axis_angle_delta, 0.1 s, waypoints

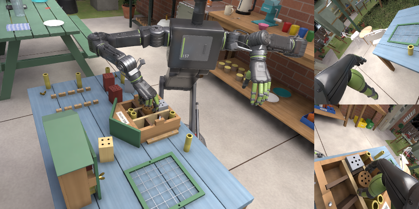R 405 -252 109, -3 0 -100, 48 88 -2, 61, tips 18 8 125, 21 84 125, 4 85 124, -10 40 67, -22 39 60. L 502 162 266, 0 0 -100, -100 0 0, 96, tips 15 12 123, 21 -106 124, 4 -106 125, -13 -107 122, -28 -104 102. Base. Camera 1280 -285 771, -80 7 -60, 3 100 8

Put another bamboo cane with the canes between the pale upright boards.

right position: -9.2 -12.3 1.3; rotation: 0.00 -0.09 -1.00 10.1; gripper: 5.9; thumb: -0.3 0.1 0.0; index: 0.2 0.0 0.0; middle: 0.1 -0.2 0.0; ring: 0.0 0.0 -0.1; little: 0.0 0.0 0.0
left position: -0.1 0.0 0.1; rotation: -0.34 -0.91 -0.24 0.1
base: 0.0 0.0 0.0
